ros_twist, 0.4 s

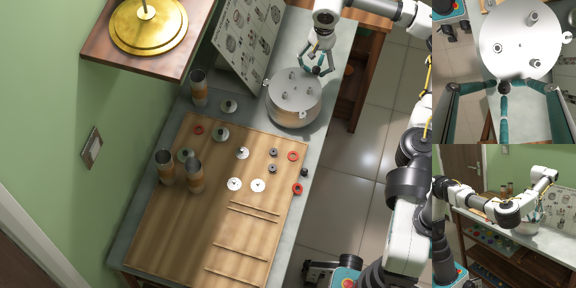R 369 -544 137, 0 0 -100, 75 -66 0, 35, tips 0 -24 199, 21 12 199, -20 12 199. Base. Camera 287 607 1747, 17 -44 -88, -96 -29 -4

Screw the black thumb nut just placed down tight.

twist: {linear: {x: 0.001, y: 0.001, z: -0.001}, angular: {x: 0.00, y: 0.00, z: 0.76}}
gripper: {position: 0.008}
thumb: {thumb_x: 0.000, thumb_y: 0.010, thumb_z: 0.000}
index: {index_x: -0.016, index_y: -0.009, index_z: -0.002}
middle: {middle_x: 0.016, middle_y: -0.008, middle_z: -0.002}
cmd_vel: {linear: {x: 0.000, y: 0.000}, angular: {z: 0.000}}
